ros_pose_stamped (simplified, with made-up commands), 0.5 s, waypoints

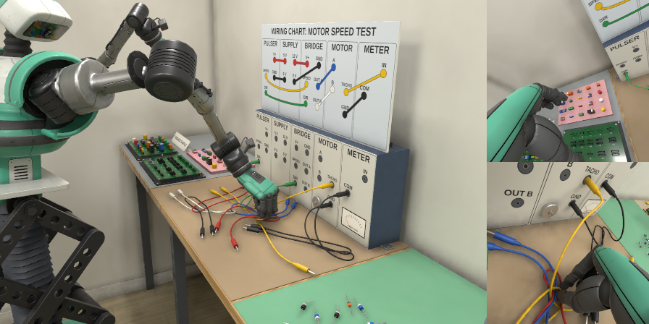R 454 -476 20, 10 2 -99, 25 -97 0, 0, tips 15 37 125, 17 52 126, 7 43 75, -10 40 66, -21 39 59. L 489 -39 353, 0 0 -100, -100 0 0, 96, tips 15 12 123, 21 -106 124, 4 -106 125, -13 -107 122, -28 -104 102. Base. Camera -320 -1164 510, 67 67 -31, 70 -71 -1
right_pose: {position: {x: 0.4543, y: -0.4757, z: 0.0203}, orientation: {x: -0.991, y: -0.127, z: -0.050, w: 0.006}}
right_gripper: {position: 0.0000}
right_thumb: {thumb_x: 0.0148, thumb_y: 0.0373, thumb_z: 0.1255}
right_index: {index_x: 0.0167, index_y: 0.0524, index_z: 0.1259}
right_middle: {middle_x: 0.0066, middle_y: 0.0432, middle_z: 0.0745}
right_ring: {ring_x: -0.0100, ring_y: 0.0399, ring_z: 0.0656}
right_little: {little_x: -0.0210, little_y: 0.0392, little_z: 0.0592}
left_pose: {position: {x: 0.4887, y: -0.0390, z: 0.3532}, orientation: {x: 0.707, y: -0.707, z: 0.002, w: 0.000}}
left_gripper: {position: 0.0960}
left_thumb: {thumb_x: 0.0151, thumb_y: 0.0120, thumb_z: 0.1231}
left_index: {index_x: 0.0211, index_y: -0.1057, index_z: 0.1242}
left_middle: {middle_x: 0.0040, middle_y: -0.1062, middle_z: 0.1253}
left_ring: {ring_x: -0.0125, ring_y: -0.1069, ring_z: 0.1216}
left_little: {little_x: -0.0281, little_y: -0.1044, little_z: 0.1022}
base: {forward: 0.0000, left: 0.0000, turn_left: 0.000}

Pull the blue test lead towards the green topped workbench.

right_pose: {position: {x: 0.4453, y: -0.4936, z: 0.0285}, orientation: {x: -0.991, y: -0.127, z: -0.050, w: 0.006}}
right_thumb: {thumb_x: 0.0168, thumb_y: 0.0542, thumb_z: 0.1194}
right_index: {index_x: 0.0196, index_y: 0.0365, index_z: 0.1201}
right_middle: {middle_x: 0.0066, middle_y: 0.0432, middle_z: 0.0716}
right_ring: {ring_x: -0.0100, ring_y: 0.0404, ring_z: 0.0631}
right_little: {little_x: -0.0210, little_y: 0.0392, little_z: 0.0572}
left_pose: {position: {x: 0.4888, y: -0.0392, z: 0.3531}, orientation: {x: 0.707, y: -0.707, z: 0.002, w: 0.000}}
